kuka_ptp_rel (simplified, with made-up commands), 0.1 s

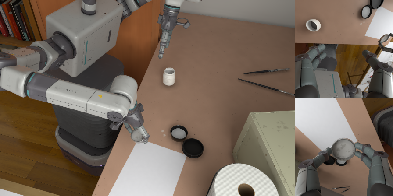R joints -14 125 27 98 -57 69 39, 595 -326 954, 12 14 -98, -94 32 -7, 56, tips 0 -39 145, 12 34 146, -12 35 147. L joints 142 25 -99 86 -50 88 -9, 511 -13 1114, -4 -23 -97, 35 -91 20, 93, tips 0 56 146, 12 -54 147, -12 -54 147. Torso joints 130. Camera 919 -801 1728, -36 60 -71, 85 53 1

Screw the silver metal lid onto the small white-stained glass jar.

R: PTP_REL {A1 2.29, A2 -4.14, A3 1.03, A4 1.65, A5 -0.26, A6 -0.50, A7 -4.10}
R: GRIP(41.6)
L: PTP_REL {A1 -1.00, A2 0.04, A3 0.12, A4 -0.95, A5 1.57, A6 -2.07, A7 3.03}
L: GRIP(85.2)
L: SET_thumb({thumb_x 0.0, thumb_y -1.9, thumb_z 1.0})
L: SET_index({index_x 0.0, index_y 7.8, index_z 1.0})
L: SET_middle({middle_x 0.0, middle_y 7.8, middle_z 1.0})
SET_torso({t1 -1.0})
